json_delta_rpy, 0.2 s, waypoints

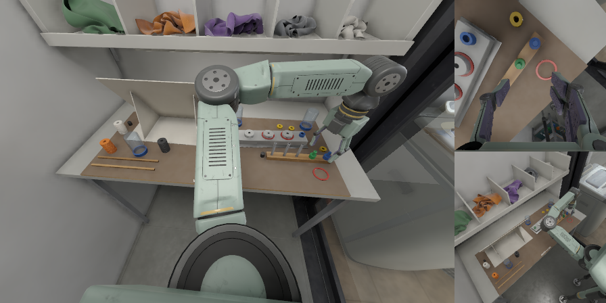R 616 -301 913, 0 1 -100, -80 -60 -1, 70. Base. Head 5 49. Camera 234 6 1305, 66 5 -75, 8 -100 0

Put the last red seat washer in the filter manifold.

{"arm": {"position": {"x": -32.2, "y": -22.7, "z": -56.0}, "rotation": {"roll": -0.6, "pitch": 0.3, "yaw": 12.2}}, "base": {"forward": -0.5, "left": 0.0, "turn_left": 0.0}}
